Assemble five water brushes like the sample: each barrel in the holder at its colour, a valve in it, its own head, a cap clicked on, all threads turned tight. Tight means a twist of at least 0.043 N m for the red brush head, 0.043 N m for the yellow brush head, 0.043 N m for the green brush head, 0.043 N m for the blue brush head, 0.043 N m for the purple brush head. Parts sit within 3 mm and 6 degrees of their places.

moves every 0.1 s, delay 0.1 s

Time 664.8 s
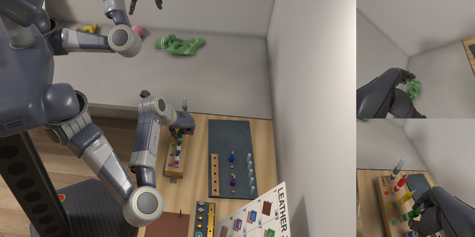C546 R504732454500600500584500554010t511530625i520565625m507545570r490541562l478541556e479700362 L470665555500600500409500459096t515512623i521394624m504394625r487393622l472396602e457658489

Rt498509500i502492499
Rt506511499i496490498
Rt510513498i494488496
Rt511507499i495492497
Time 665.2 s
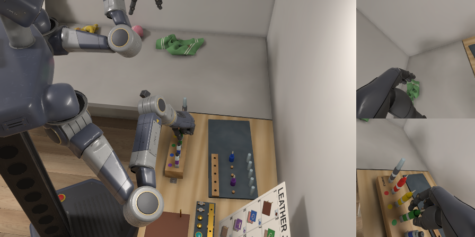C546 R504732454500600500584500554000t503537625i528557625m507545570r490541562l478541556e479700362 L470665555500600500409500459096t515512623i521394624m504394625r487393622l472396602e457658489

hold
Rt510507498i496492497
Rt510509497i496491496
Rt510510496i496490496
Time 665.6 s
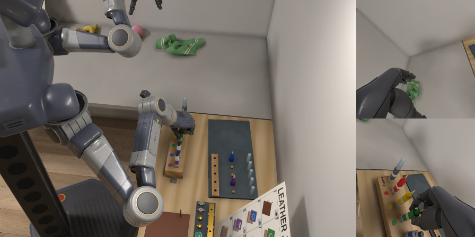C546 R504732454500600500584500554000t507536625i524558625m507545570r490541562l478541556e479700362 L470665555500600500409500459096t515512623i521394624m504394625r487393622l472396602e457658489

Rt510511496i496490496
Ri496489496
Rt508514496
Rt507514495
